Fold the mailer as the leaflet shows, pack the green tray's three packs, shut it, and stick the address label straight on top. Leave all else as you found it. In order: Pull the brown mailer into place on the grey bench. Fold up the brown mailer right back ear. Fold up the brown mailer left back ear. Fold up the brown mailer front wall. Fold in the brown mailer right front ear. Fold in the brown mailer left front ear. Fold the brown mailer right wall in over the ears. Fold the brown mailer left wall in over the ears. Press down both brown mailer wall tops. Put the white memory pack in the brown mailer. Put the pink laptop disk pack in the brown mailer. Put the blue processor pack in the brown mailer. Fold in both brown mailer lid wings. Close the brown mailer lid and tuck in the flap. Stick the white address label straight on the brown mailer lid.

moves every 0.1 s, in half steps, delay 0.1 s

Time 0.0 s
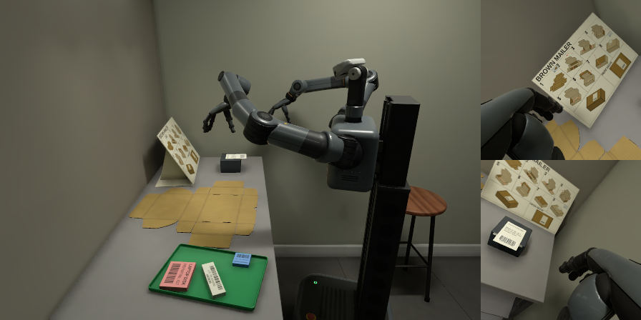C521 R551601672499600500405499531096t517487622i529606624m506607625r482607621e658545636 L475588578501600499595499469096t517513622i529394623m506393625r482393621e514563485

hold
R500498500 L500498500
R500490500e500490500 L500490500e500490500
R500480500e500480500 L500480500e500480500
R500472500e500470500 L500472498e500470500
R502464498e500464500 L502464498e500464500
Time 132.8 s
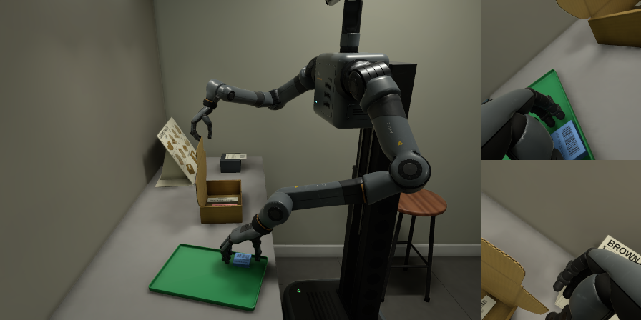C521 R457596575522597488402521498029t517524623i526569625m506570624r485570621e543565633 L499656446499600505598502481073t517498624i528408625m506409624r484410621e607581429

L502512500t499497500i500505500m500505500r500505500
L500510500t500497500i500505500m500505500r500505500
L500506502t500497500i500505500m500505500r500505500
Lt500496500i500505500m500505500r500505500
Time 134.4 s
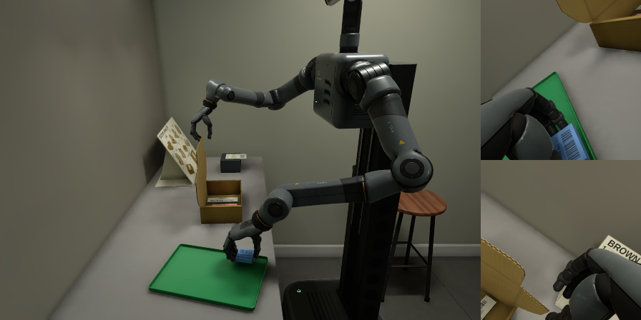C521 R457596575522597488402522498029t517524623i526569625m506570624r485570621e543565633 L499651446499600505598502481048t517493623i526428625m506428624r485428621e608580428

Lt501484499i499507498r500502499
Lt501484499i499509498m500505499
L498496500500502500500
L496480511500510500500
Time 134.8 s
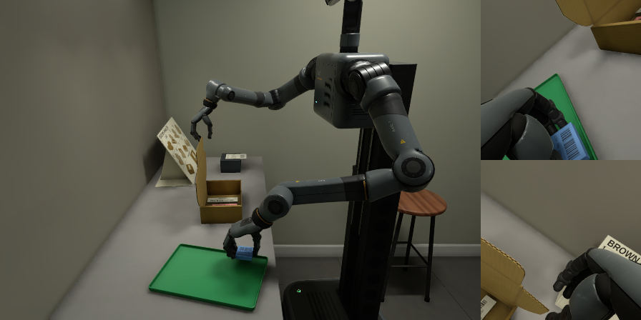C521 R457596575522597488402522498029t517524623i526569625m506570624r485570621e543565633 L499651446499600505598502481046t517491623i526428625m506428624r485428621e608579427

L491462524500520498500
L485450536500528498500
L483444543498536500500
L482448547498538500500e459470470
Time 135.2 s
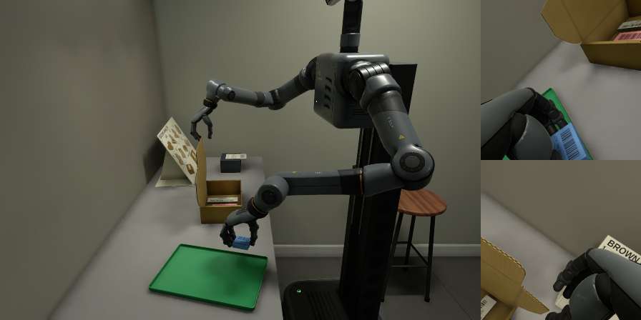C521 R457596575522597488402521498029t517524623i526569625m506570624r485570621e543565633 L497642452500600504594501465046t517491623i526429625m506428624r485428621e604575422

L482456547500538498500e454476477
L482468547500538500500
L482480547500540500500
L481490545500540500500
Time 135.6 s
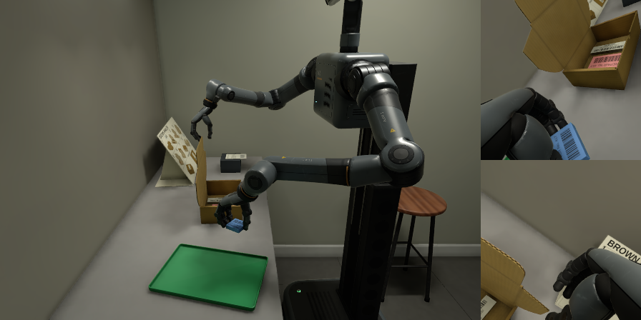C521 R457596575522597488402521498029t517524623i526569625m506570624r485570621e543565633 L493634462501600503580501440046t517491623i526429625m506428624r485428621e595569417

L481494543500538500500
L482496547498538500500
L481496553498538500500
L482498557500538500500
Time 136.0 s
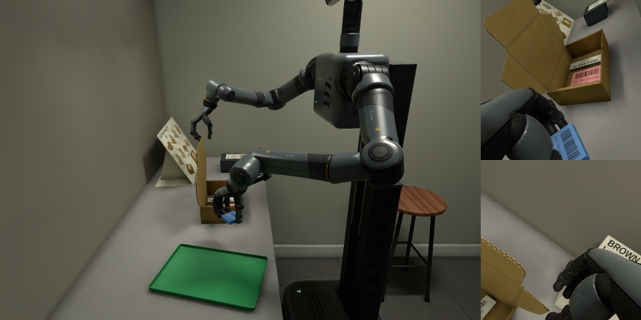C521 R457596575522597488402521498029t517524623i526569625m506570624r485570621e543565633 L489633472502600501559500419046t517491623i526429625m506428624r485428621e583568417

L483498563500538500500
L485498573498538500500
L483500582498538500500
L482500594500528500500
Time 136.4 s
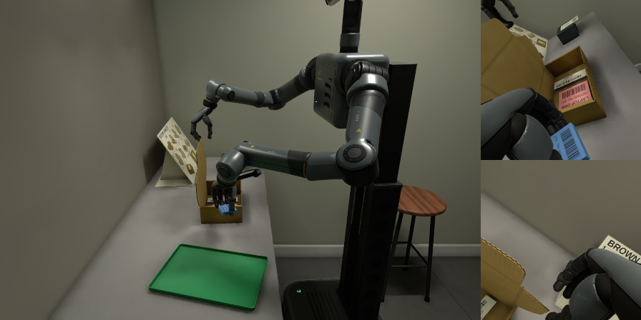C521 R457596575522597488402521498029t517524623i526569625m506570624r485570621e543565633 L486633486501600500534499406046t517491623i526429625m506428624r485428621e571571422

L482502604500516500500t500485499r500501500
L487506609502500500500
L489510609505486497500
L490522605505482497500
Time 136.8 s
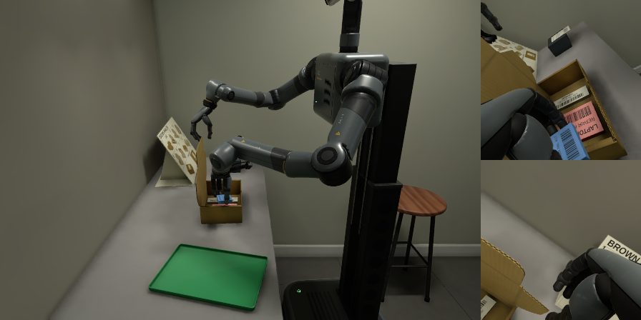C521 R457596575522597488402522498029t517524623i526569625m506570624r485570621e543565633 L482634509502600501526500403046t516491623i526429625m506428624r485428621e559575433

L490536594504484499500
L493564561504490499500
L496584528
L499578506
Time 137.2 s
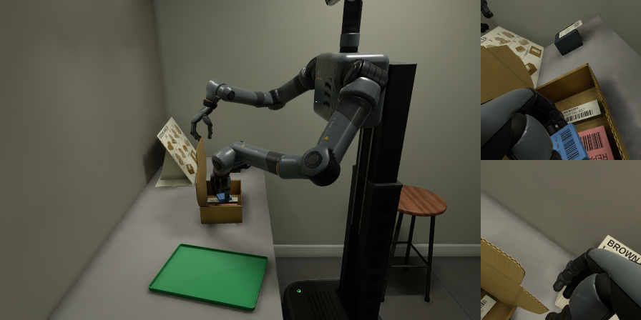C521 R457596576522597488402521498029t517524623i526569625m506570624r485570621e543565633 L481644525505600503535502406046t516491623i526429625m506428624r485428621e554582446

L502552498
L501524496
L502508500
hold
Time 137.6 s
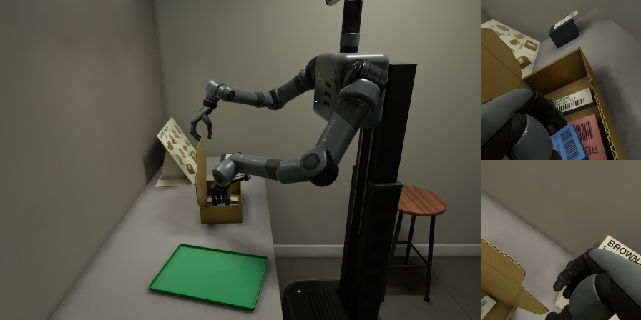C521 R457596575522597488402521498029t517524623i526569625m506570624r485570621e543565633 L481654526504600504535502406046t516491623i526429625m506428624r485428621e555584450

hold
R499504496t500497500i500503500m500503500r500503500 Lt501488499i500506499m500503499
R499508494t500491500i501509500m500509500r499509500 Lt500496500i500502500m500501500r500501500
R498512490t500486500i501514500m500514500r499513500 Lt500501500i500499500m500499500r500499500
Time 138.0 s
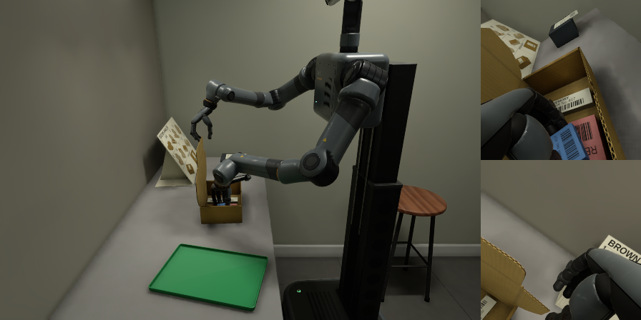C521 R457596575522597488402522498032t517522623i526571625m506571624r485571621e543565633 L481654526504600504535502406046t516491623i526429625m506428624r485428621e555584450

R498514490t500486500i501514500m500514500r499513500 L500496500t500501500i500499500m500499500r500498500
R500514490r499509500 L500474500t500502500i500498500m500498500r500498500
R500516490m500504500 L500446498t500502500i500498500m500497500r500497500
R500516490500498500500 L503420487t500505500i501493500m500493500r499493500
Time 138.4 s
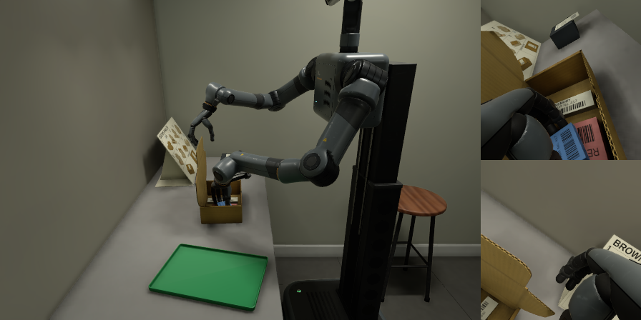C521 R456599573522597488402522497061t517508624i527586625m506586624r484585621e542566632 L481650526504600504535502406051t516494623i526426625m506426624r485426621e555584449

R498516492 L509408474498498500500t501505500i501488500m500489500r499488500
R500516492 L507408458498488498500t501501500
R501518494 L504414444495474495500t501498500m500494500
R501514496 L498422435494460493500t500496500
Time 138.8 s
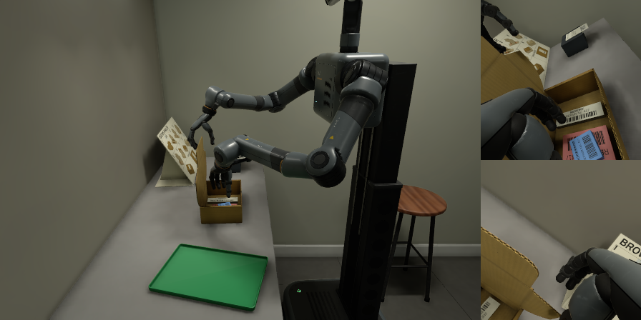C521 R456603571522597488402522497063t517507624i527586625m506586624r484586621e542567631 L482631519504600503541501409065t516497623i527415625m506415624r484415621e557580441

R499512496 L495428429492450492500t500496500
R500512498 L491434432494444491500
R500510498 L490446443496448491500
L490468465497468495500
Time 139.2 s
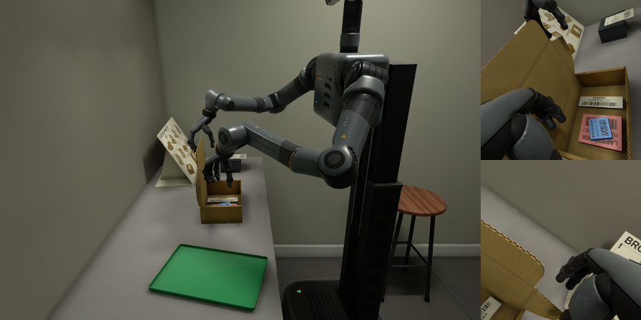C521 R456606570522597488402522497063t517507624i527586625m506586624r484586621e542568630 L481616504509600501571494430063t517493623i527414625m506414624r484414621e562577432

hold
R500500500
hold
Rt500504500i500498500m500497500r500497500 L500498498500496498500t500496500i500502500m500503500r500503500
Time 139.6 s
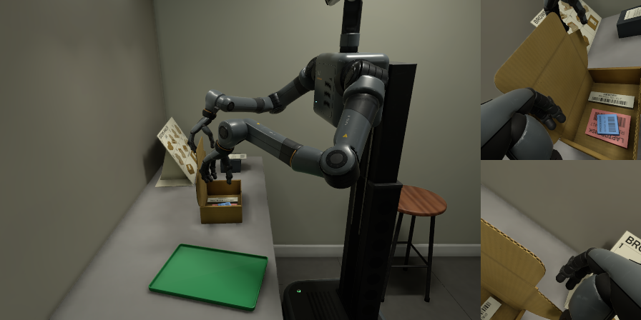C521 R456606570522597488402522497063t517507624i527586625m506586624r484586621e542568630 L480614501511599501577492437062t517493623i527414625m506414624r484414621e563577431

R502504498t500506500i500495500m500495500r500495500 L490482484499476494500t500494500i500505500m500505500r500505500
R500510498m500495500 L479466470500456492500m500505500
R500512498t500505500i500495500m500495500r500495500 L472462467500446490500t500495500i500505500m500505500r500505500
R500512498t500504500i500495500m500495500r500495500 L465466471499444488500t500496500i500505500m500505500r500505500
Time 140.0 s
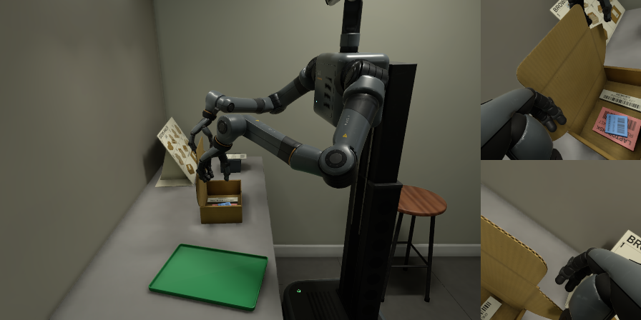C521 R456608570522597488402522497053t517512624i527582625m506582624r484582621e543569630 L477609497515599504589488455053t517488623i527419625m506418625r484418621e562576432

R500512498t500504500i500495500m500495500r500495500 L456468477499444488500t500496500i500505500m500505500r500505500
R500512498t500504500i500495500m500495500r500495500 L447472483499446488500t500496500i500505500m500505500r500505500
R500512500t500504500i500495500m500495500r500495500 L435486502500462492500t500496500i500505500m500505500r500505500
R500512500t500504500i499495500m500495500r500495500 L426504518499480496500t500496500i499505500m500505500r500505500
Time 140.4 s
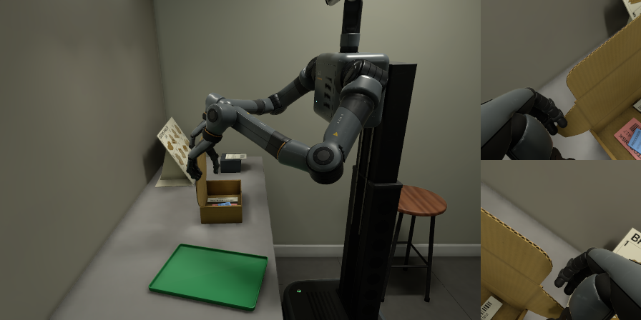C521 R456610569522597488402522497042t517517624i526576625m506576624r485576621e543570629 L467603493522597511598479493042t517483623i526425625m506425625r485424621e555576437

R500512500t500504500i499495500m500495500r500495500 L449528521500492498500t500496500i499506500m500505500r500505500
R502512500t500504500i499495500m500495500r500495500 L479546517t500496500i499506500m500505500r500505500
R504510499t500504500i499494500m500495500r500495500 L500550508t500496500i499506500m500505500r500505500
R503508497t500504500i499494500m500495500r500495500 L505540503t500496500i499506500m500505500r500505500
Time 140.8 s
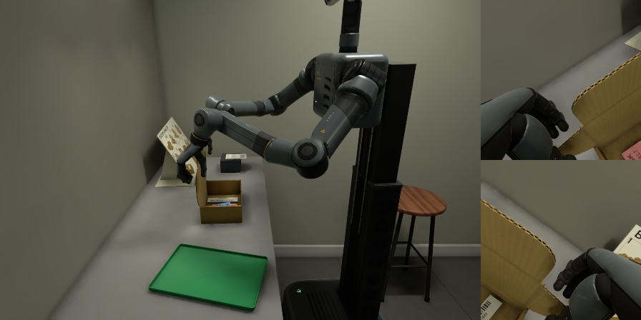C521 R456613570522597488402522497032t517521624i526570625m506570625r485570621e543570629 L458610497523597512597477499031t517479623i525432625m506431625r485430621e547575444

Rt500504500i499494500m500495500r500495500 L502522502t500496500i499506500m500505500r500505500
Rt500504500i499494500m500495500r500495500 L500508502t500496500i499506500m500505500r500505500
Rt500505500i499494500m500495500r500495500 Lt500496500i499506500m500505500r500505500
Rt500505500i499494500m500495500r500495500 Lt500496500i499506500m500505500r500505500
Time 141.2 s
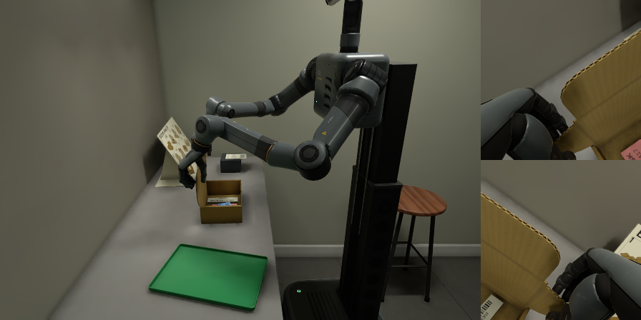C521 R456614569522597488402522497021t517526624i525562625m506563625r486564621e544571628 L458614498522597512597478499020t517474624i525439625m506437625r486436621e548577445

R500500500t500505500i499494500m500495500r500495500 Lt500495500i499506500m500505500r500505500
Rt500505500i499494500m500495500r500495500 Lt500495500i499507500m500505500r500505500
Rt500505500i499493500m500495500r500495500 Lt500495500m500505500r500505500
Rt500505500m500495500r500495500 Lt500495500i500502499m500505500r500505500
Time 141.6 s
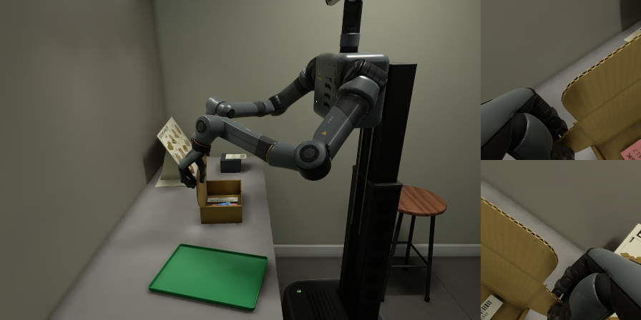C521 R456614569522597488402522497008t517532624i524555625m506557625r486558621e544571628 L458613498522597512597478499008t517469624i524445626m506443625r486442621e548577445

Rt500501500m500495500r500495500 Lt500495500m500505500r500505500
Rt500504498i500496498m500500499r501492500 Lt500495500m500504500
Rt501515495i499490496m500498498 Lt500495500m500501500
R502500500500502498500t503526489i499484492m500495496 L502500500500498500500t501489496i499508497m500504497r500505500
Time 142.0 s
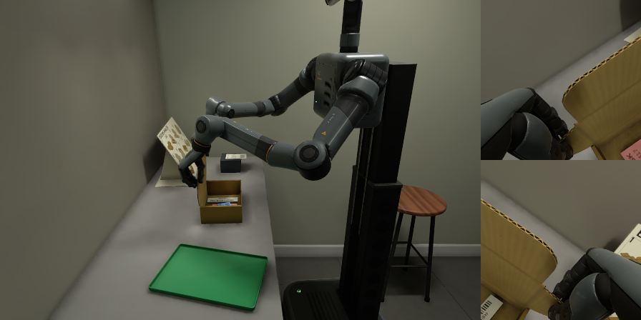C521 R456614569522597488402522497002t517534623i524551625m506553624r487551621e544571628 L458613498522597512597478499002t517465624i524446625m506447625r487448621e548577445

R506500501500514498500t504532485i499482491m500493496r500494497 L504500499500484498500t503477490i499515494m500507495
R509500502499528496500t504530486i498481491r501493497 L510500500499470496500t504469484i498520491m500511494r500506497
R511498502499534494500t504530486i498480491m500495498e501506496 L514500499501464494500r501507497
R513500501499534494500r500494497 L515500501503462495500
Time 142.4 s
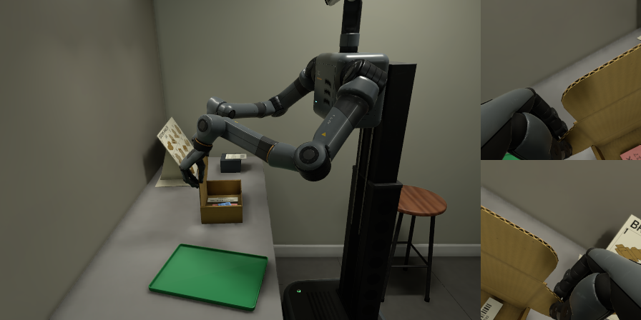C521 R457614569522596485403524510000t517536623i524550625m506551622r487550622e544572628 L460614498522596515596476513000t517462623i524448624m506448624r487450621e549578446

R515500501499534496500 L515500501503462495500r500505498
R515500501497534495500 L515500501503462495500r500506497
R514502499497534495500 L516502500503462495500t505469485
R516502497497536495500 L517502502505462495500
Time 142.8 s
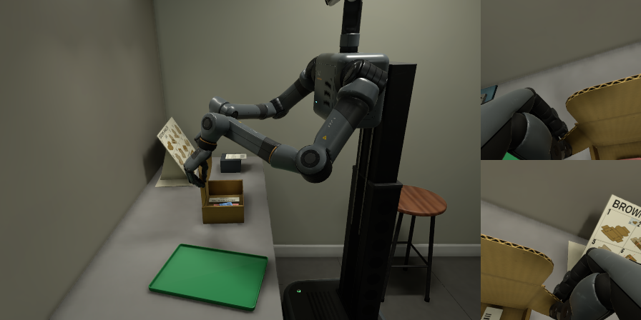C521 R460614569521595478410527533000t516535623i524549625m506550622r487550621e545574626 L462614498520595523588473538000t517463623i524449624m506449624r487450621e551581449

R516502497495536495500 L517502502507462496500
R515502495493534497500 L519504504508462498500
R517504494494534499500 L519504504508462500500
R519504494492534500500 L520506506509464502500m500508496r500504498
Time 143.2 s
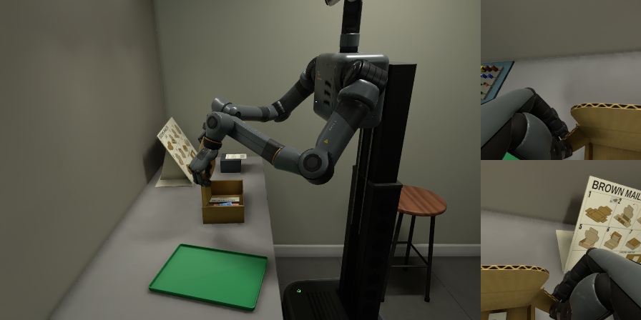C521 R463614569516594470422530554000t516535623i524549624m506550622r487550621e547578624 L466614499513594532574469560000t517463623i524449624m506449624r487451621e553585453

R517504494490534500500 L520506506511464502500
R517506494490534502500 L520508506513464501500e523518513
R517506492488534503500 L518508506513464501500
R517506492488532503500e521518491 L518510508515464503500
